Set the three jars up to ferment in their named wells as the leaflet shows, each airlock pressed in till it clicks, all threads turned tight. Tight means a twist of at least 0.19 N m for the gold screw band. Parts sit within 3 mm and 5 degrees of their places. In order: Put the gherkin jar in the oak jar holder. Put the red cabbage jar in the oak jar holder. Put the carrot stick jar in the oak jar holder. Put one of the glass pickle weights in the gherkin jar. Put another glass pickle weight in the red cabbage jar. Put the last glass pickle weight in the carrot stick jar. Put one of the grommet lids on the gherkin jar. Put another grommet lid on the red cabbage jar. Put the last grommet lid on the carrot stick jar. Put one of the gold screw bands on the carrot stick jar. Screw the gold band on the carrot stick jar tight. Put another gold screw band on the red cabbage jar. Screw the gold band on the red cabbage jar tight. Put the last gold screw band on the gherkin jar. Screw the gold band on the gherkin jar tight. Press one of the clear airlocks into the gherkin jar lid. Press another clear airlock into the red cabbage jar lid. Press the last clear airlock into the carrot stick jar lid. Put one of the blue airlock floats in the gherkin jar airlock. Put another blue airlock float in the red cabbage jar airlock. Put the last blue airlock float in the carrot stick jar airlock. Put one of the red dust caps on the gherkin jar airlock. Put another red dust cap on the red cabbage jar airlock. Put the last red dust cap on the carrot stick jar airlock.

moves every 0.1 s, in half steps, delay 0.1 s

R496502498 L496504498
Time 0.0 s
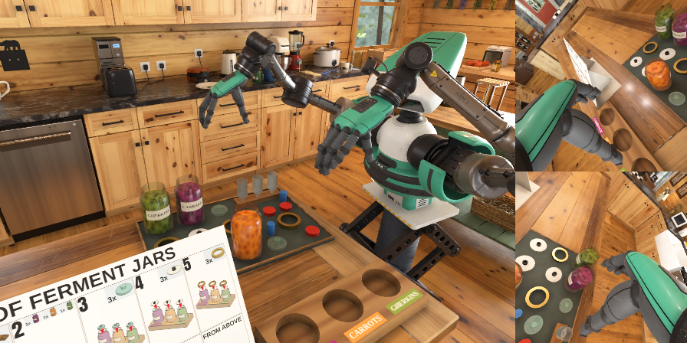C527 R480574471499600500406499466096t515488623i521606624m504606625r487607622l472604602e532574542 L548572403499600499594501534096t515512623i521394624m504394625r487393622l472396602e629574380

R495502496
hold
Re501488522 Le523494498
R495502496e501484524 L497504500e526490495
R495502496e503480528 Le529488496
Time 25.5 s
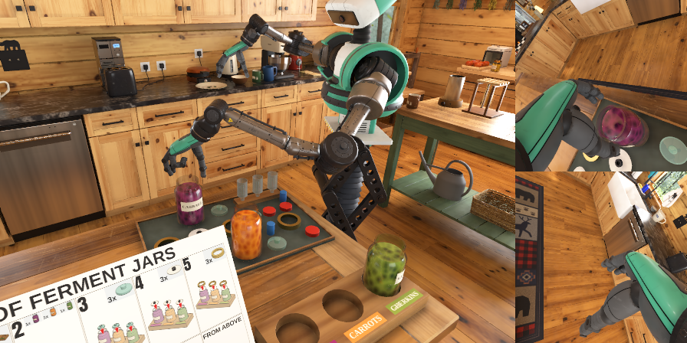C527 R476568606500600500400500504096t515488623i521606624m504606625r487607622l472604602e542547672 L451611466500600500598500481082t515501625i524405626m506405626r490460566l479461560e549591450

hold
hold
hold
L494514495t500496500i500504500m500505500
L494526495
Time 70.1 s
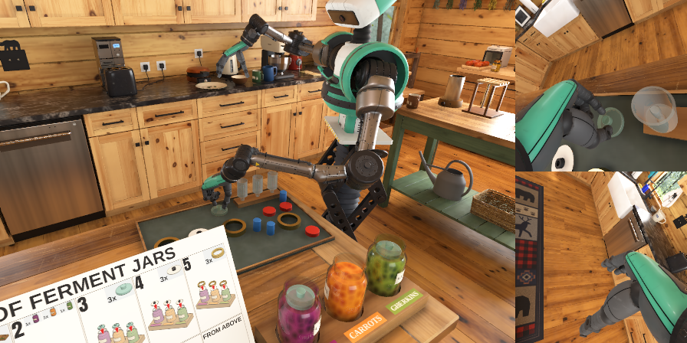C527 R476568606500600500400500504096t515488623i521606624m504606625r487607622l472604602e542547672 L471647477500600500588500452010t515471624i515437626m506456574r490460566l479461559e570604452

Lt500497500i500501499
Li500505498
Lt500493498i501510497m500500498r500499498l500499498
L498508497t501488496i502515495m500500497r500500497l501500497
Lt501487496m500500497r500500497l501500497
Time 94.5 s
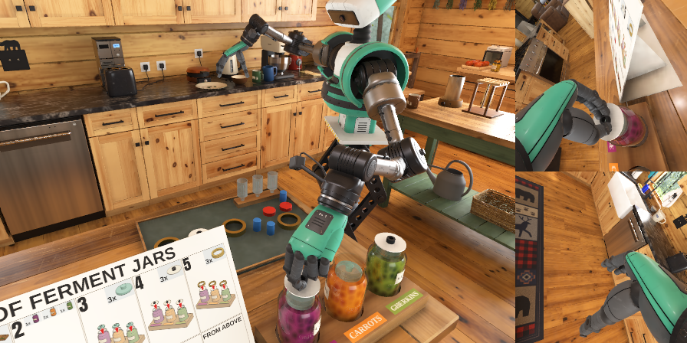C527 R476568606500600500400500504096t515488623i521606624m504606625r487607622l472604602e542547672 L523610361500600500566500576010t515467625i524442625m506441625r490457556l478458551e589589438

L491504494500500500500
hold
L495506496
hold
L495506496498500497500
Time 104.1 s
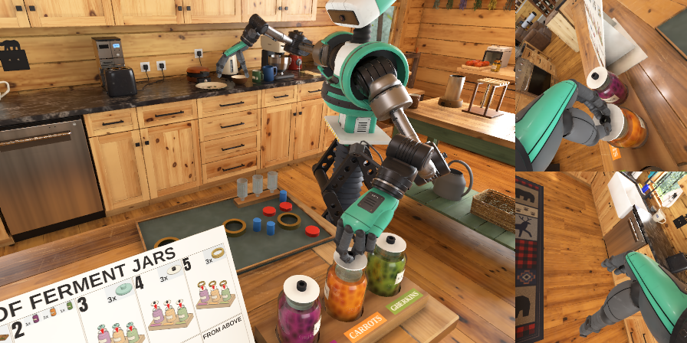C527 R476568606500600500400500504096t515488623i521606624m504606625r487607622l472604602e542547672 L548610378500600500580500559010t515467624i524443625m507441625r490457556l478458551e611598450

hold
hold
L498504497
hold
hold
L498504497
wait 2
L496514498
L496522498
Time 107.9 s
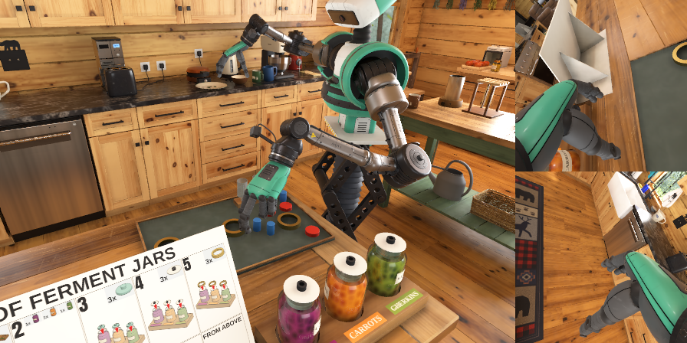C527 R476568606500600500400500504096t515488623i521606624m504606625r487607622l472604602e542547672 L501614413501600500564500577088t514505624i524402626m507402626r490459566l478461559e592596442

L395544540501488502500
L396544537501490502500
L394548535501490502500
L394548531501488502500
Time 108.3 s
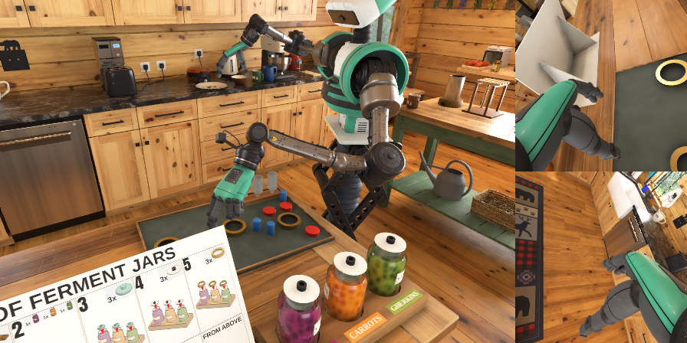C527 R477568606500600500400500504096t515488623i521606624m504606625r487607622l472604602e542547672 L481621421501600499557500582088t514505624i524402626m507402626r490459566l478461559e575595442

L395550525501488502500
L394552521501488502500
L394556518501488502500
L397556516501488502500
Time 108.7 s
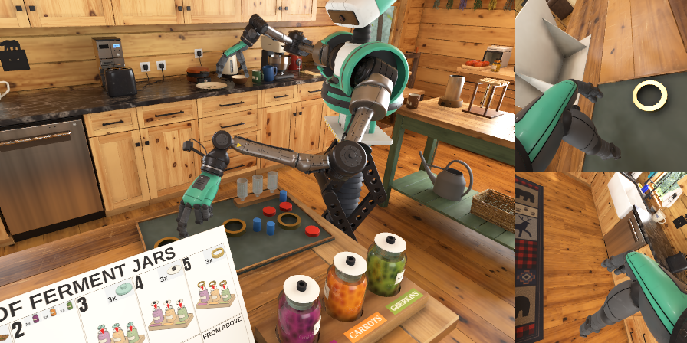C527 R476568606500600500400500504096t515488623i521606624m504606625r487607622l472604602e542547672 L461630427501600500549500587088t514505624i524402626m507402626r490459566l478461559e554597452

L408556510501490502500
L420554506501492502500
L447550502500494503500
L470544500
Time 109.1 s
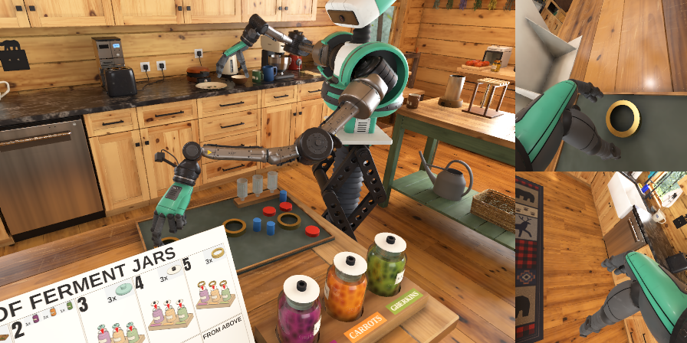C527 R476568606500600500400500504096t515488623i521606624m504606625r487607622l472604602e542547672 L443639430501600500543499590088t514505624i524402626m507402626r490459566l478461559e535591465

L488532497
L490518497
L491512494
hold
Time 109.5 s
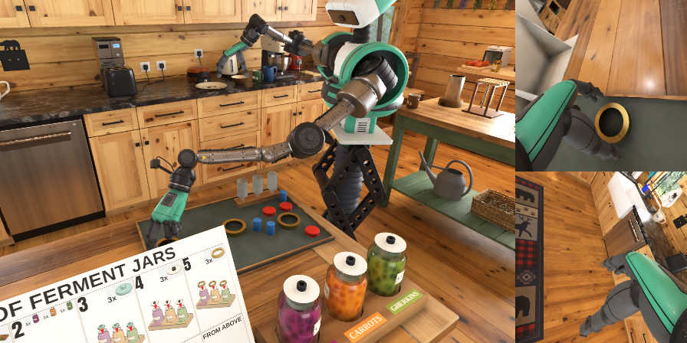C527 R477568606500600500400500504096t515488623i521606624m504606625r487607622l472604602e542547672 L441644430499600500542501591088t514505624i524402626m507402626r490459566l478461559e532590468

L488512497t501498500i500502500m500502500
L488526497t500495500i500504500m500504500
L488540494i500504500m500504500
L487542492t500496500i500504500m500505500
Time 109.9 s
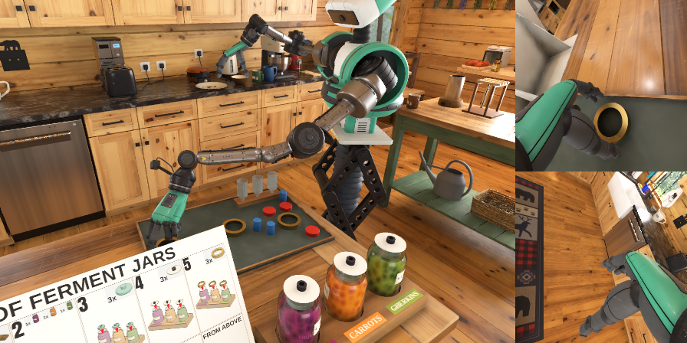C527 R476568606500600500400500504096t515488623i521606624m504606625r487607622l472604602e542547672 L441646430500600500542500591081t515501625i524405626m507405626r490459566l478461559e531590469

L488536494t500496500i500504500m500505500
L488526494t500496500i500504500m500505500
Lt500496500i500504500m500505500
Lt500496500i500504500m500505500
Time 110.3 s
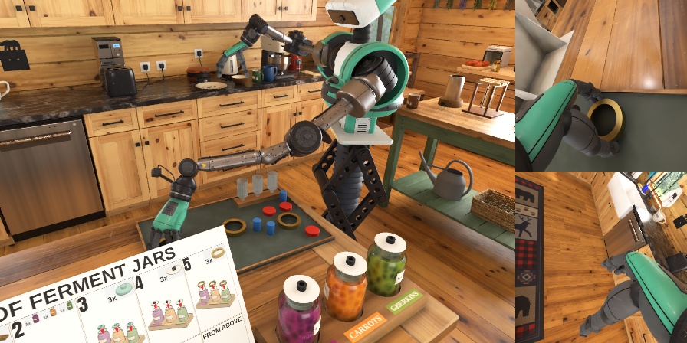C527 R476568606500600500400500504096t515488623i521606624m504606625r487607622l472604602e542547672 L440650430499600500542501591072t515497625i524410626m506410625r490459566l478461559e530590470

Lt500499500i500504500m500505500
Li500499500m500501500
Lt500492500i500502500m500503500r500500499l501500499
Lt501485500i499505500m500505500r500500497l501500497
L488510494t501483500i499508500m500508499
L492496493r500500497l501500497
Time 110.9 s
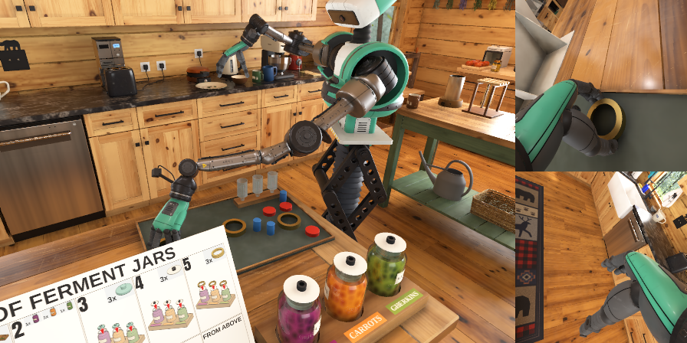C527 R477568606500600500400500504096t515488623i521606624m504606625r487607622l472604602e542547672 L440650430499600499542501591068t515494624i524412625m507411625r490459564l479461557e530590470

L499478488t501484499i500510500m500510499r500500497
L519462479502498499500l500500498
L543454471r500500497l500500498
L566452461502496499500
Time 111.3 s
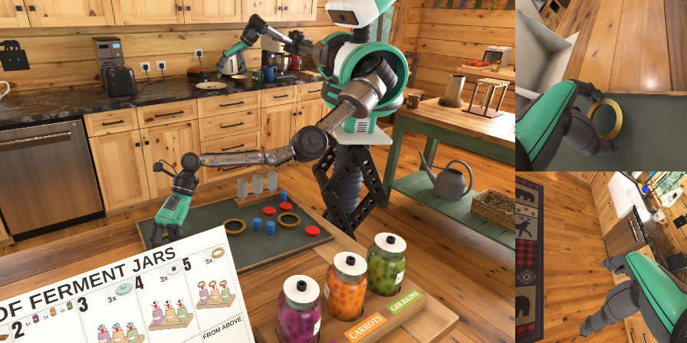C527 R476568606500600500400500504096t515488623i521606624m504606625r487607622l472604602e542547672 L446643427500600500541500591067t515494624i524413626m507413625r490460560l479460554e537594464

L577450456502496499500i499508500m499508499r500499497l500499498e608526421
L582452452502496499500
L583452454502496499500
L585454453502494499500m500508499r500499499l500499499
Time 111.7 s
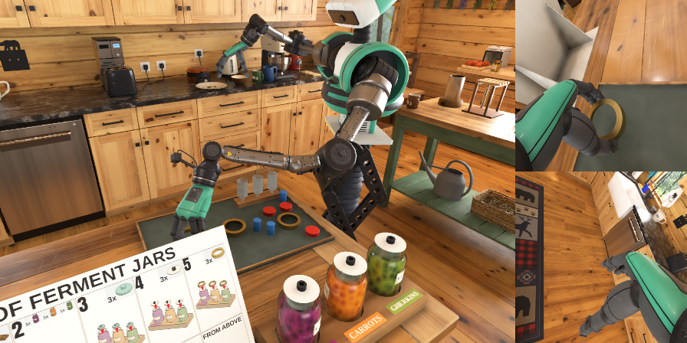C527 R477568606500600500400500504096t515488623i521606624m504606625r487607622l472604602e542547672 L461633420499600500539500592067t515494624i524413626m506413625r490459557l479460552e550597454

L585454453500492497500
L586456452500492497500
L585458450502492499500t500483499r499499499l500499499
L585460450502492499500
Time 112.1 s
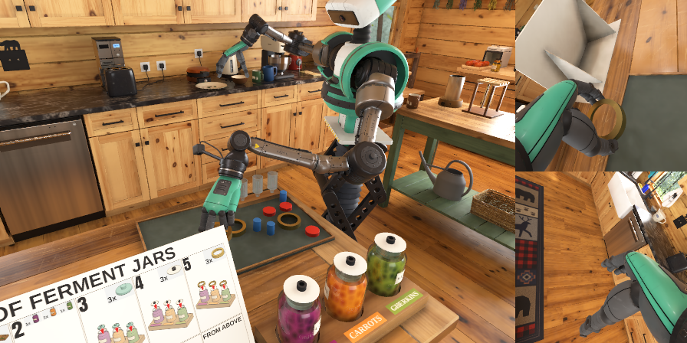C527 R476568606500600500400500504096t515488623i521606624m504606625r487607622l472604602e542547672 L480623411499600500534501594067t515494624i524413626m506413625r490458557l478459551e566596445

L585460450502492499500
L588460451500492497500
L588462451500490497500
L589464449500490497500
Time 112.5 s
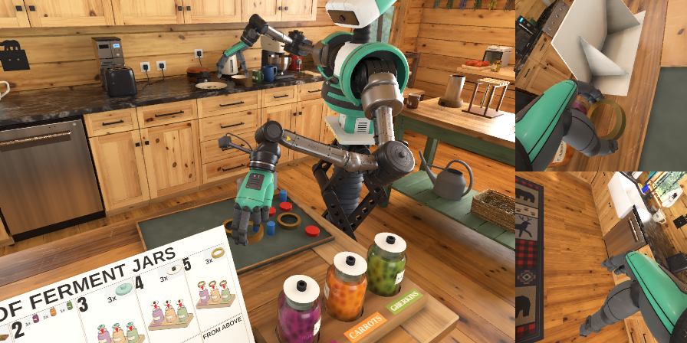C527 R476568606500600500400500504096t515488623i521606624m504606625r487607622l472604602e542547672 L499614402499600500529500596067t514494624i524413626m506412625r490457556l478458551e582593440

L591466448500488497500
L591468448500488497500e570514518
L592470450500488500500e565514521
L594474449500488500500
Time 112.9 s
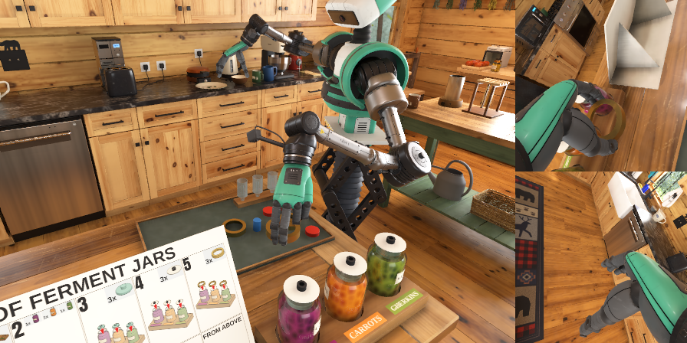C527 R476568606500600500400500504096t515488623i521606624m504606625r487607622l472604602e542547672 L518606393500600500522500598067t514494624i524413626m506412625r490457556l478458551e593594441

L595476447500486497500
L594484449500486497500
L591494451500486497500
L577514456499486498500
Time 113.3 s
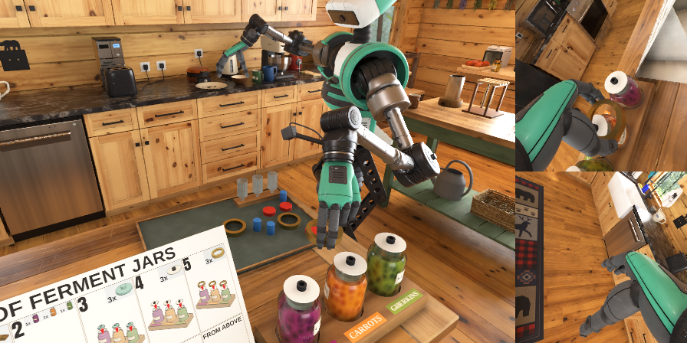C527 R476568606500600500400500504096t515488623i521606624m504606625r487607622l472604602e542547672 L541601382500600500512500599067t514494624i524413626m506412625r490457556l478458551e603597445

L558530465499488498500
L530540480e535518531
L508538491e529514526
L496526498
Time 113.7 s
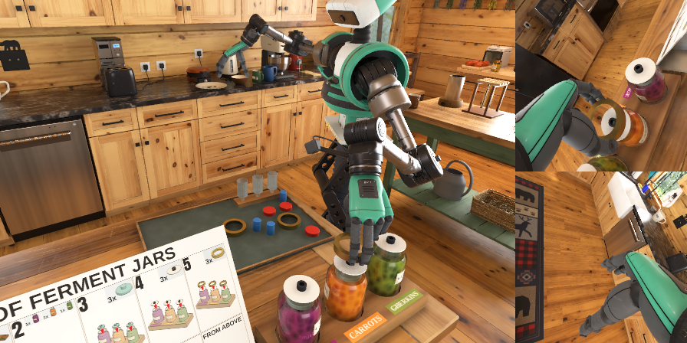C527 R477568606500600500400500504096t515488623i521606624m504606625r487607622l472604602e542547672 L549606378500600500506500600067t514494624i524413626m506412625r490457556l478458551e606599448

L496514498
L495506496
hold
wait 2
L493504498
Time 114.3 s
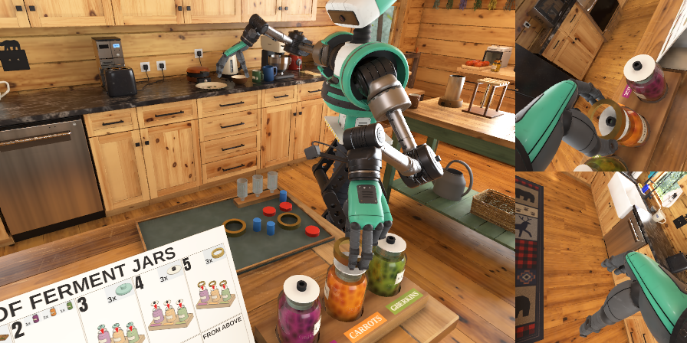C527 R477568606500600500400500504096t515488623i521606624m504606625r487607622l472604602e542547672 L549608378500600500506500600067t514494624i524413626m506412625r490457556l478458551e607599449

hold
hold
hold
L496520495
L496536495
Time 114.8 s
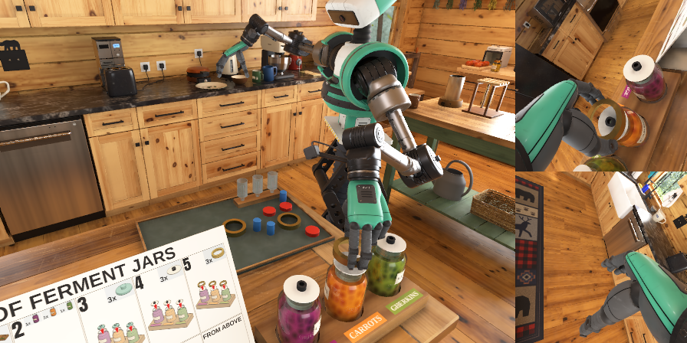C527 R476568606500600500400500504096t515488623i521606624m504606625r487607622l472604602e542547672 L549609378500600499507501600067t514494624i524413626m506412625r490457556l478458551e607600450

L498538497
L496530498
L496524498
L496520498
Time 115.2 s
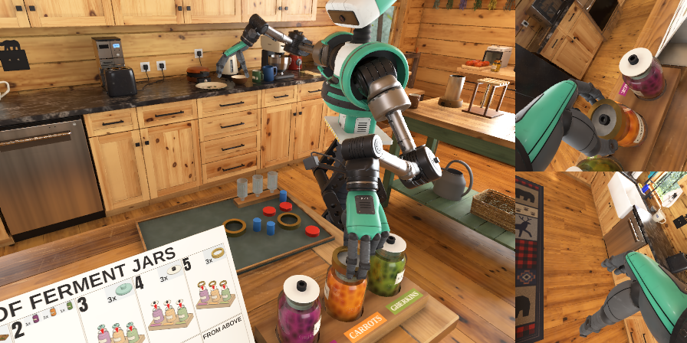C527 R476568606500600500400500504096t515488623i521606624m504606625r487607622l472604602e542547672 L549615378500600500506500600067t514494624i524413626m506412625r490457556l478458551e608601452

L495514496
hold
hold
L498510497
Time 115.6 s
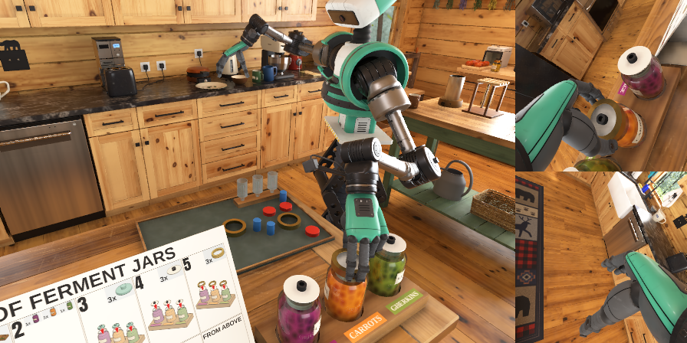C527 R477568606500600500400500504096t515488623i521606624m504606625r487607622l472604602e542547672 L549616378500600499506501600067t514494624i524412625m506412625r490457556l478458551e607602452

L498510497503506500500t502480499i499510500m500510499
L496510498503540500500t502476498i498512499m500511498
L496510498503580500500m500512499
L498510497500600500500e556486519
L498510497500604500500t501476498e546480506
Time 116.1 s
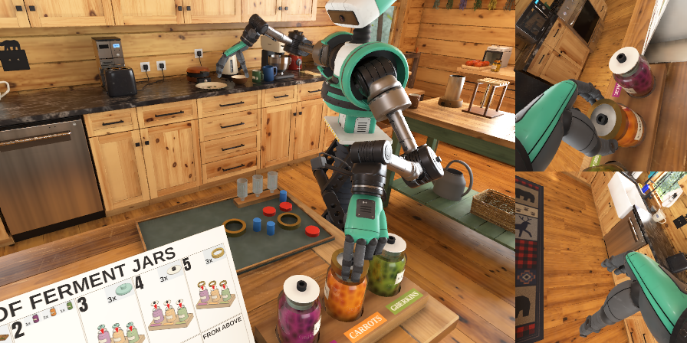C527 R476568606500600500400500504096t515488623i521606624m504606625r487607622l472604602e542547672 L549616378500600500542500591066t515494624i523413625m506413625r490457556l478458551e613600453

L498510497501606502500e528476494
L498510497503606500500e509474481
L498510497501606502500
L496510495501606502500
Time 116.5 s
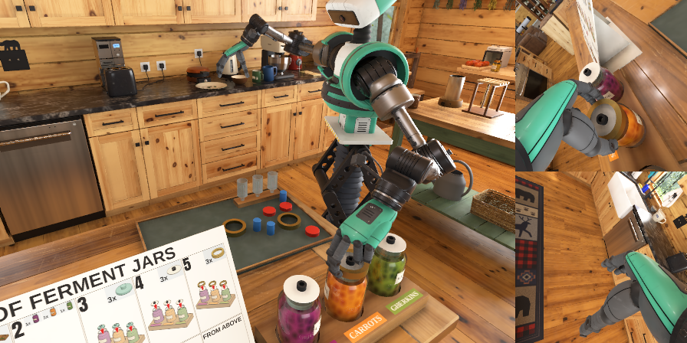C527 R477568607500600500400500504096t515488623i521606624m504606625r487607622l472604602e542547672 L549616378501600500588499547066t515494624i523413625m506413625r490457556l478458551e614595450

L496510495503606500500
L496512495503606500500
L495512496503606500500
L494512495500600500500
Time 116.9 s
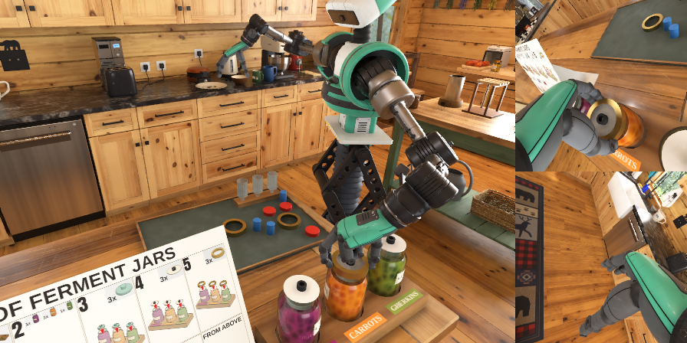C527 R477568607500600500400500504096t515488623i521606624m504606625r487607622l472604602e542547672 L549616378500600500594500466066t515494624i523413625m506413625r490457556l478458551e602582436

L494512495500566500500t499476498i500512500
hold
hold
hold
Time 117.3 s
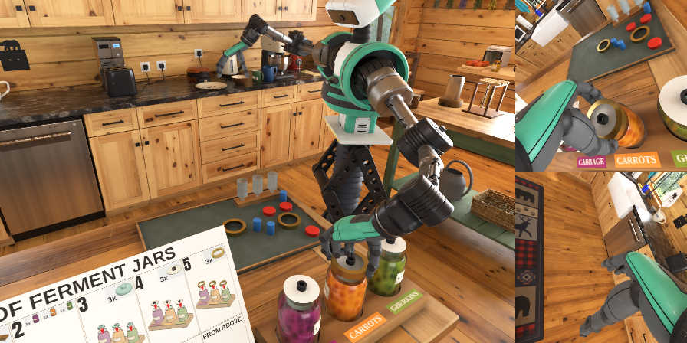C527 R476568606500600500400500504096t515488623i521606624m504606625r487607622l472604602e542547672 L549616378500600499575500434066t515494624i524413625m506413625r490457556l478458551e596575432

L495508494t500488500i500506500m500506500
L494506492t501500500i500501500m500501500
L494506492502502499500t501501500i500499500m500499500
L494506492502494499500t500502500i500499500m500499500
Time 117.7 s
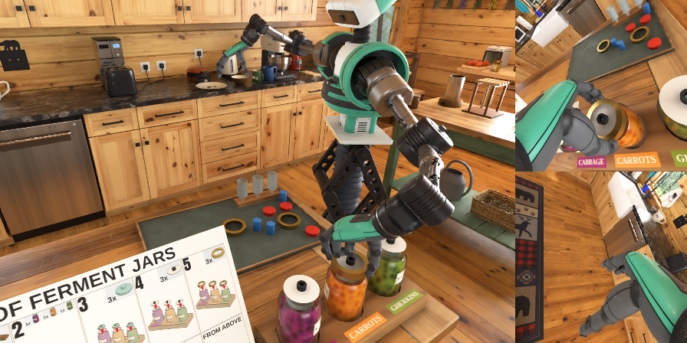C527 R477568606500600500400500504096t515488623i521606624m504606625r487607622l472604602e542547672 L549616378500600499575500434068t515495624i524412625m506412625r490457556l478458551e596575432

L495504494502460499500t500502500i499498500m500498500
L496504495500424500500t500502500i499498500m500498500
L499504498500404500500t500503500i500496500m500496500r500500503l501502502e589574561
L499502498500398500500t500502500r500501504l500501502
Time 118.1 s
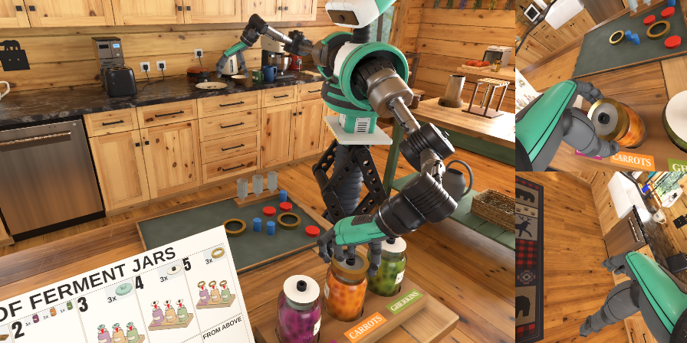C527 R476568606500600500400500504096t515488623i521606624m504606625r487607622l472604602e542547672 L548616377501600500590500456073t515498624i523410625m506410625r490457556l478458551e601581435

L497502500500398500500r500502507l500501504
L494504499500400500500l500501503
L494506499500400500500r500499503l501502504
L494506499500400500500r500500502l501501503
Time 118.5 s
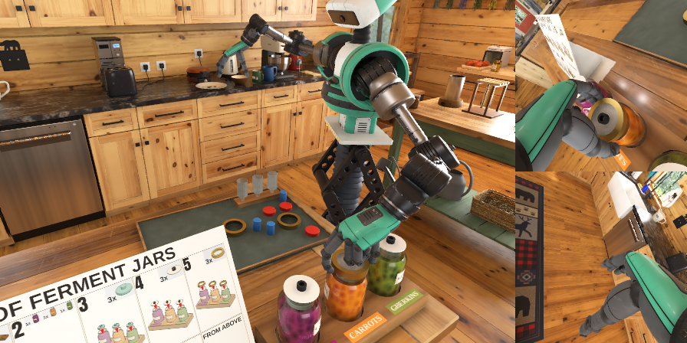C527 R477568606500600500400500504096t515488623i521606624m504606625r487607622l472604602e542547672 L549616378501600500597499526078t515500624i524407625m506407625r490459563l478460555e613592446

L496506498500398500500r500500502l501501504
L496506498500398500500l500500502
L494506499500400500500r500501501
L492506499502406499500l500500501
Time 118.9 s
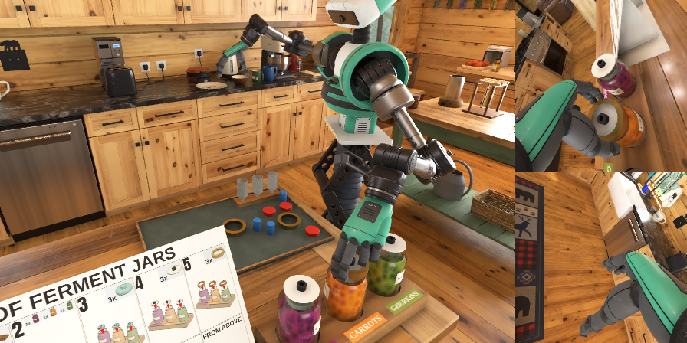C527 R477568606500600500400500504096t515488623i521606624m504606625r487607622l472604602e542547672 L549616378500600500555500584078t515500624i524407625m506407625r490459565l479461559e615598452

L493506498502438499500
hold
hold
hold
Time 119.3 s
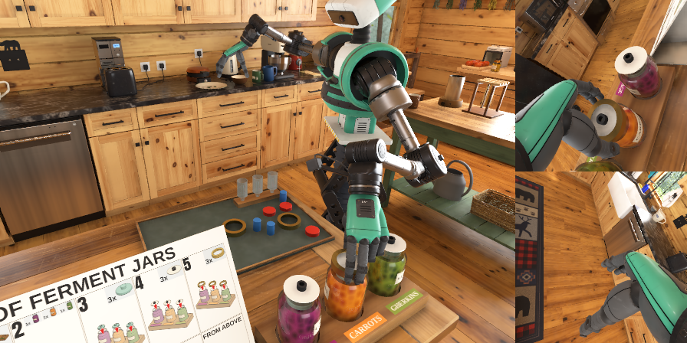C527 R476568606500600500400500504096t515488623i521606624m504606625r487607622l472604602e542547672 L549616378500600500513500599078t515500624i524407625m506407625r490460566l478461560e611600452

hold
hold
hold
L493506498
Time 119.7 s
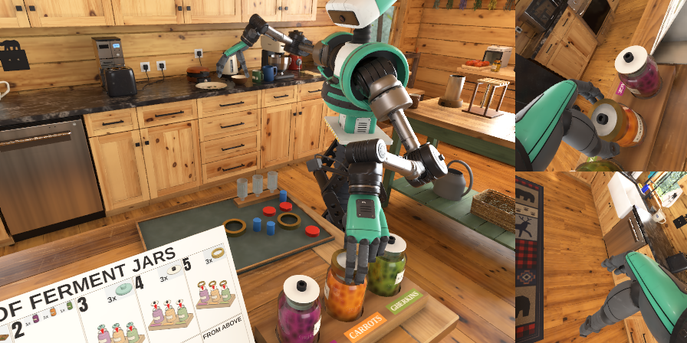C527 R477568606500600500400500504096t515488623i521606624m504606625r487607622l472604602e542547672 L549616378500600500513500599078t515500624i524407625m506407625r490460566l478461560e611600451

hold
hold
hold
L498504497t500494500i500506500m500505500
hold
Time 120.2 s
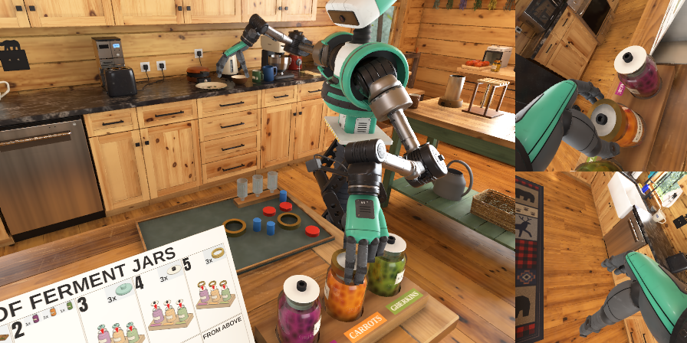C527 R477568606500600500400500504096t515488623i521606624m504606625r487607622l472604602e542547672 L549616378500600500513500599077t515500624i524407625m506407625r490460566l478461560e610600451

Lt500495500i500506500m500505500
L498506497500506500500t499500500i500501500m500505500
L498508497500540500500t500495500i500503500m500502499
L498508497502576499500t500485500i499507500m500505499r500499498l501499498
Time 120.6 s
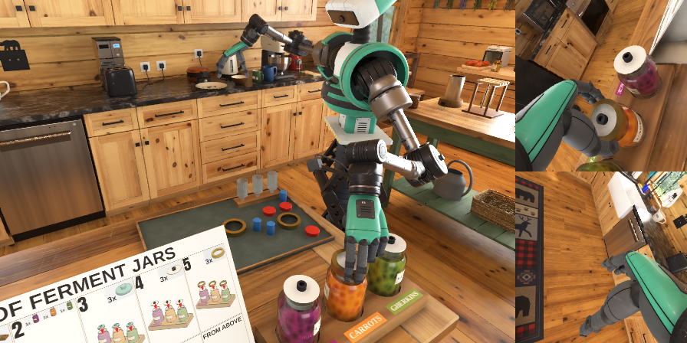C527 R476568606500600500400500504096t515488623i521606624m504606625r487607622l472604602e542547672 L549616378500600500517500599070t516497624i524412625m506412626r490460566l478461560e611600452

L498506497500596500500t500476499i499512500m500509499r500500497
L499506496501602502500t500475498i499513500m500511499r500500497l501499497
L498506494501602502500t500475498i499514500m500512499r500500497
L498508494501602502500r500500497l501500498
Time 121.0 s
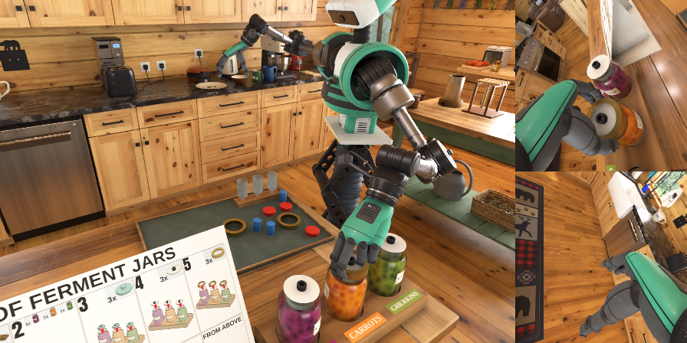C527 R477568607500600500400500504096t515488623i521606624m504606625r487607622l472604602e542547672 L549616378501600500575499566066t516493625i524412625m506412625r490460563l479460557e616597452

L498508494501602502500r500500497l500500498
L497508492501602502500l500500498
L497508492501602502500r500499497l500500498
L495510494503604500500
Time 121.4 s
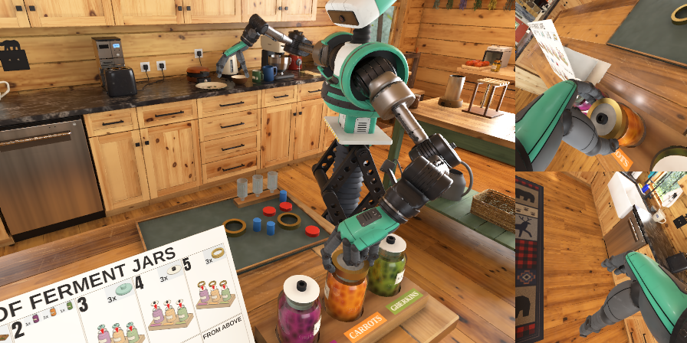C527 R476568607500600500400500504096t515488623i521606624m504606625r487607622l472604602e542547672 L549617378500600499600499491066t516494625i524413625m506413625r490460559l479460554e610587441

L495510494503604500500r500499498l500499498
L495510494503596500500
L494510492501562502500
Lt499475497r500499499l500499499
